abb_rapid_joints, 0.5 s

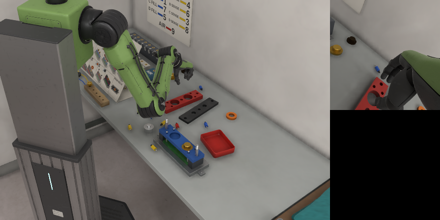R joints 3 22 108 -75 35, 507 -318 124, 8 -4 -100, 88 -47 9, 40, tips 15 19 124, 23 75 125, 6 74 125, -10 40 66. Torso joints 807. Base. Camera -972 -682 1085, 77 23 -60, 30 -95 2
MoveAbsJ [3.3,22.0,108.1,-74.8,34.6], vmax, fine, tool0;
g_MoveTo 40.3;
Set_thumb [14.7,19.2,124.0];
Set_index [23.4,74.6,125.4];
Set_middle [6.1,74.5,125.0];
Set_ring [-10.0,40.5,66.0];
Set_torso [806.9];
Set_base [0.0,0.0,0.0];

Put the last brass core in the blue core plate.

MoveAbsJ [20.9,10.6,84.8,-67.5,15.6], vmax, fine, tool0;
g_MoveTo 40.1;
Set_thumb [14.8,19.0,124.1];
Set_index [23.4,74.4,124.7];
Set_middle [6.1,74.6,125.0];
Set_ring [-10.0,40.6,65.5];
Set_base [0.1,0.0,0.0];
